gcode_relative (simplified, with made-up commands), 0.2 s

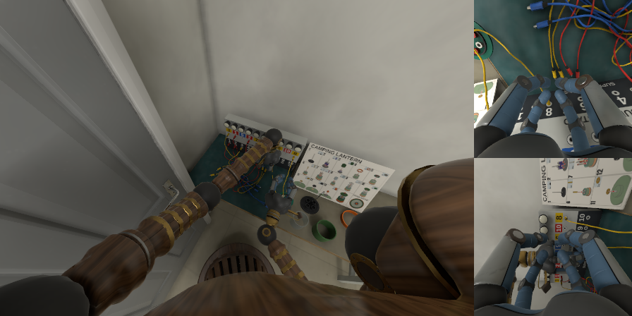R 432 -328 215, 81 -59 0, 42 57 -70, 36, tips 0 -28 179, 27 0 179, 0 27 179, -28 0 178. L 610 -301 105, 8 -6 -100, 8 99 -6, 20, tips 0 20 179, 20 0 179, 0 -20 179, -19 0 179. Base. Head -10 54. Camera 105 -16 946, 57 -10 -81, -18 -98 0

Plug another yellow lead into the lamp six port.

T2 G91 G1 X-0.7 Y-0.1 Z-23.1 A0.8 B0.6 C-0.6 S19.8
